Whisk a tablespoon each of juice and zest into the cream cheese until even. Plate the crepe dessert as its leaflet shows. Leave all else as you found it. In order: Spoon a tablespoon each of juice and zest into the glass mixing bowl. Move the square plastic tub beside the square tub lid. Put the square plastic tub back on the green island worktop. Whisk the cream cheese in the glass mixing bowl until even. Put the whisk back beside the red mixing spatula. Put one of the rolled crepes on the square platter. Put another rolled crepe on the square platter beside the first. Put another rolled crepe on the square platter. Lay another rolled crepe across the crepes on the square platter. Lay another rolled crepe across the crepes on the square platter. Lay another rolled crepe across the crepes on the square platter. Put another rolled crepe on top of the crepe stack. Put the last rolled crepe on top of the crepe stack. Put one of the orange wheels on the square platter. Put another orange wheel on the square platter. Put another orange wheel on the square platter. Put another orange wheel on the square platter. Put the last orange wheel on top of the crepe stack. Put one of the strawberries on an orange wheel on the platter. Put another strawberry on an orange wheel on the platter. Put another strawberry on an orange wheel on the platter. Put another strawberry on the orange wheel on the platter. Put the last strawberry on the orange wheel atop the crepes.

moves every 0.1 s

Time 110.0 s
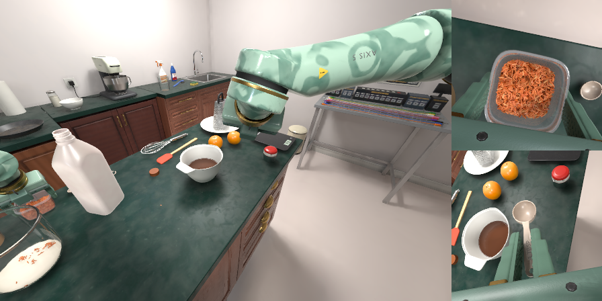C535 R516551346506569572597513479012e585504307 L345615341472593524565500576076e385558259 E481534

L500501499500500500526
L500500500
hold
hold
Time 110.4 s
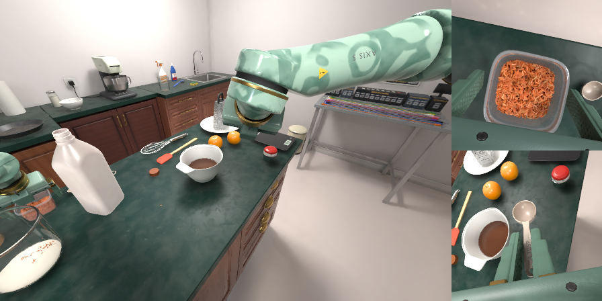C535 R516551346506569572597513479012e585504307 L345616341472593524565500576102e385559260 E481534

hold
L500499499
hold
hold
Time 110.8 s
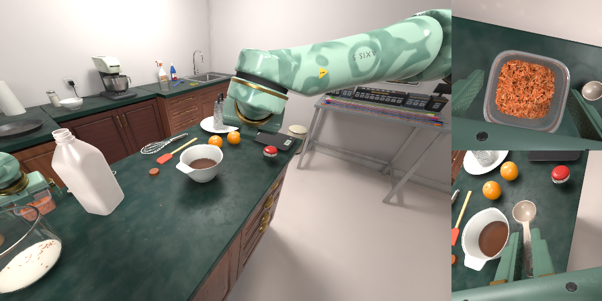C535 R516551346506569572597513479012e585504307 L345615341472593524565500576102e385558260 E481534

hold
hold
hold
hold
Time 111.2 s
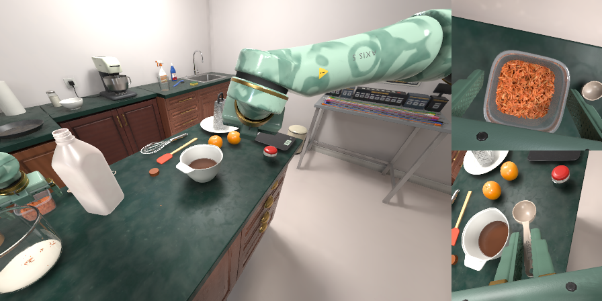C535 R516551346506569572597513479012e585504307 L345615341472593524565500576102e385558260 E481534

L502490499
L503479498
L504467496e490482492
L505462495e490479491
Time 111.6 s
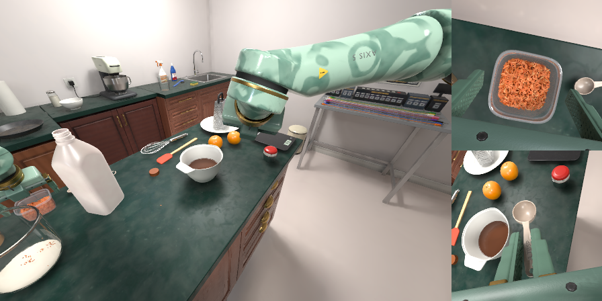C535 R516551346506569572597513479012e585504307 L346608340472593524565500576102e382555257 E481534

L505465495e493484493
L504473497
L502485498
L501494499
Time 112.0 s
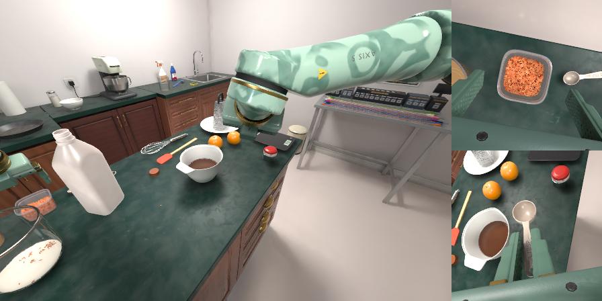C535 R516552346506569572597513479012e585504307 L347597339472593524565500576102e380550255 E481534

hold
hold
hold
hold
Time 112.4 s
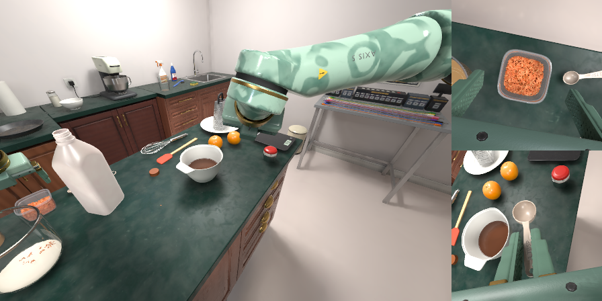C535 R516552346506569572597513479012e585504307 L347597339472593524565500576102e380550255 E481534

hold
hold
hold
hold
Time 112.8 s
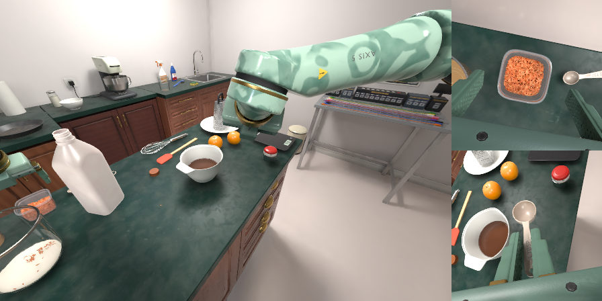C535 R516552346506569572597513479012e585504307 L347597339472593524565500576102e380550255 E481534

hold
hold
hold
hold
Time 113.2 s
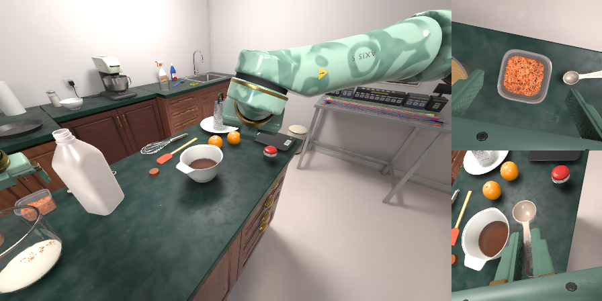C535 R516552346506569572597513479012e585504307 L347597339472593524565500576102e380550255 E481534

hold
hold
hold
hold
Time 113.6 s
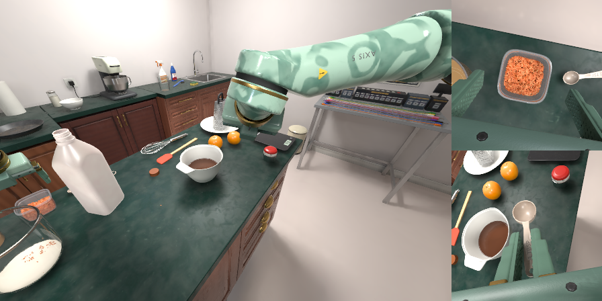C535 R516552346506569572597513479012e585504307 L347597339472593524565500576102e380550255 E481534

hold
hold
hold
hold
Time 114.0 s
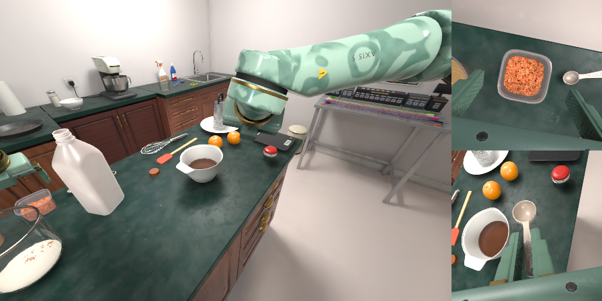C535 R516552346506569572597513479012e585504307 L347597339472593524565500576102e380550255 E481534

hold
hold
hold
hold
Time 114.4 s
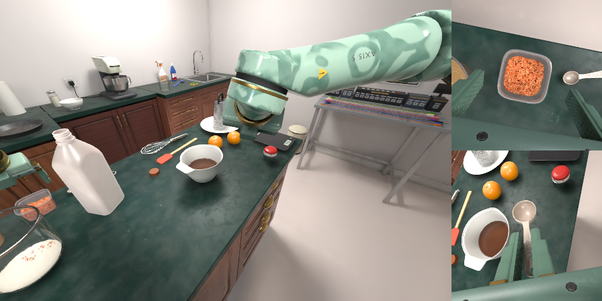C535 R516552346506569572597513479012e585504307 L347597339472593524565500576102e380550255 E481534

hold
hold
hold
hold
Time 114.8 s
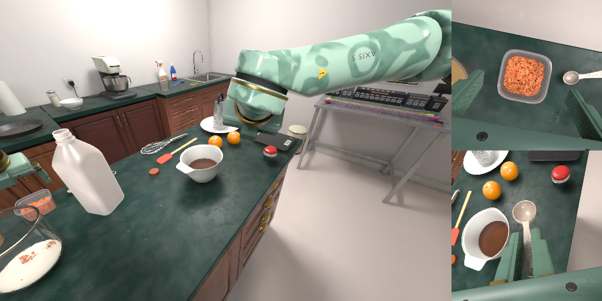C535 R516552346506569572597513479012e585504307 L347597339472593524565500576102e380550255 E481534

hold
hold
hold
hold
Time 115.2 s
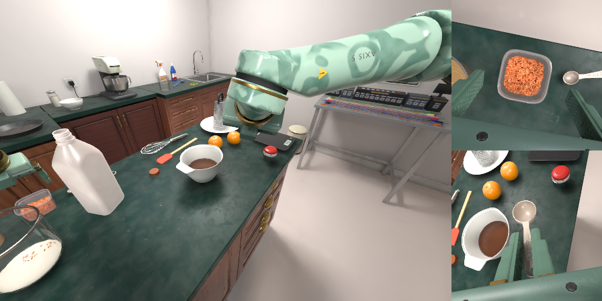C535 R516552346506569572597513479012e585504307 L347597339472593524565500576102e380550255 E481534

hold
hold
hold
hold
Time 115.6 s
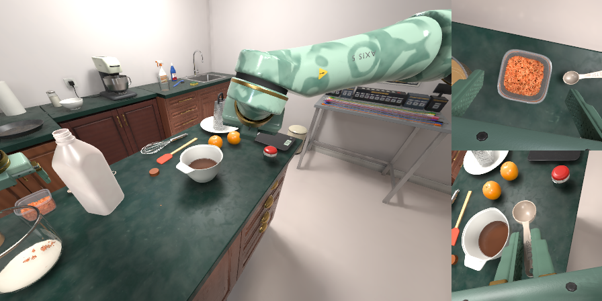C535 R516552346506569572597513479012e585504307 L347597339472593524565500576102e380550255 E481534

hold
hold
hold
hold
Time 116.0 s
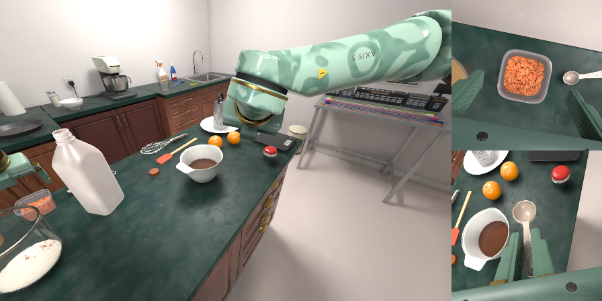C535 R516552346506569572597513479012e585504307 L347597339472593524565500576102e380550255 E481534

hold
hold
hold
hold
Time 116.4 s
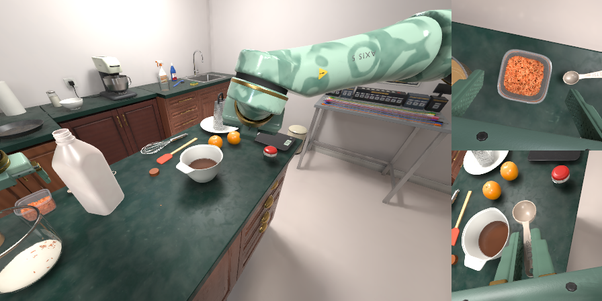C535 R516552346506569572597513479012e585504307 L347597339472593524565500576102e380550255 E481534

hold
hold
hold
R511496506501497500500 L504494494501501500500
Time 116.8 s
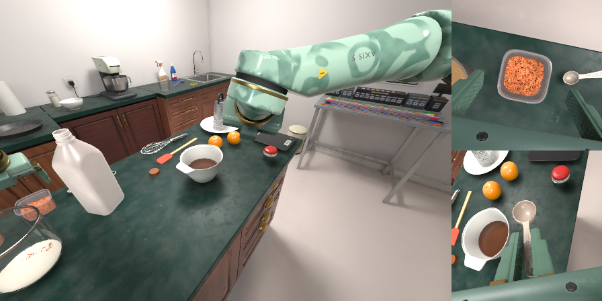C535 R516552346506569572597513479012e585504307 L347597339472593524565500576102e380550255 E481534

R524493513501493500500 L508487487501504501500
R538489520502488500500 L513479479502506502500
R547487525502486500500 L518474474502508502500
R552485528503484500500 L518472471503508501500
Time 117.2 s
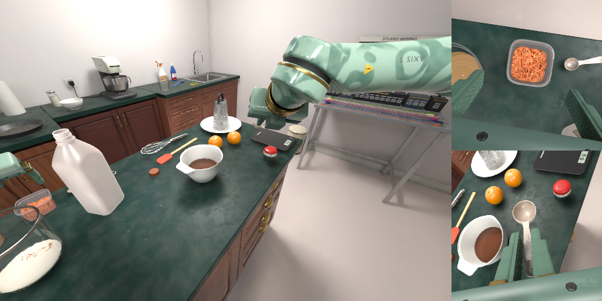C535 R527548352497567574599513492012e604513301 L351591333471592528569500572102e373548244 E481534

R552485528503484499500 L518472471503509501500
R552486529503484499500 L518472470502509501500
R552487530503484499500 L519472470502509501500
R553489530503484500500 L518471470502509502500
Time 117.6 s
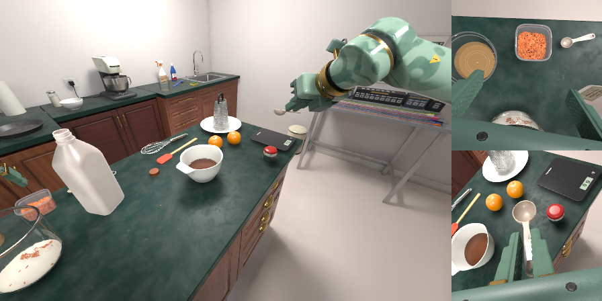C535 R552542365479565573598512518012e622529289 L359578319473589536579499562102e367545229 E481534

R553491530503484500500 L518471470502509502500
R553493530504484499500 L519470470503509501500
R552495530504483499500 L519471470503509501500
R552497530504483499500 L519471470502509501500
